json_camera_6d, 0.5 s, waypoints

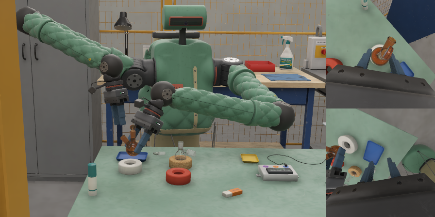R -161 49 1599, 14 99 8, -54 1 84, 38. L -100 130 1445, -48 87 -12, -58 -22 79, 50. Camera 549, 1 -97 -23
{"right": {"position": [-0.161, 0.049, 1.599], "rotation": [-0.831, 0.165, -0.531, -0.537, 0.010, 0.843], "gripper": 0.038}, "left": {"position": [-0.100, 0.130, 1.445], "rotation": [-0.654, -0.450, -0.607, -0.581, -0.215, 0.785], "gripper": 0.050}}

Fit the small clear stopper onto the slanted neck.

{"right": {"position": [-0.047, 0.136, 1.600], "rotation": [-0.838, 0.540, -0.073, -0.231, -0.229, 0.946], "gripper": 0.038}, "left": {"position": [0.006, 0.054, 1.416], "rotation": [-0.799, -0.443, -0.407, -0.277, -0.330, 0.903], "gripper": 0.040}}
